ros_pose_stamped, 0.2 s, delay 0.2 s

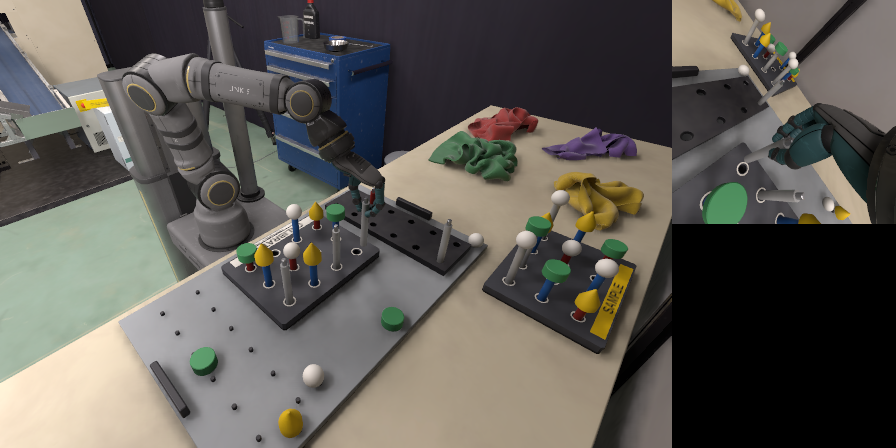R 457 113 139, 0 0 -100, 97 25 0, 7, tips 13 29 104, 20 49 105, 5 49 105. Base. Camera 799 -297 514, -57 55 -61, 70 71 -1
pose: {position: {x: 0.4569, y: 0.1126, z: 0.1392}, orientation: {x: -0.611, y: -0.792, z: 0.000, w: 0.002}}
gripper: {position: 0.0073}
thumb: {thumb_x: 0.0133, thumb_y: 0.0290, thumb_z: 0.1044}
index: {index_x: 0.0200, index_y: 0.0489, index_z: 0.1052}
middle: {middle_x: 0.0050, middle_y: 0.0488, middle_z: 0.1053}
base: {forward: 0.0000, left: 0.0000, turn_left: 0.000}

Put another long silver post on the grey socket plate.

pose: {position: {x: 0.4475, y: 0.1009, z: 0.1360}, orientation: {x: -0.609, y: -0.793, z: 0.002, w: 0.001}}
gripper: {position: 0.0000}
thumb: {thumb_x: 0.0129, thumb_y: 0.0344, thumb_z: 0.1031}
index: {index_x: 0.0198, index_y: 0.0466, index_z: 0.1044}
middle: {middle_x: 0.0056, middle_y: 0.0461, middle_z: 0.1046}
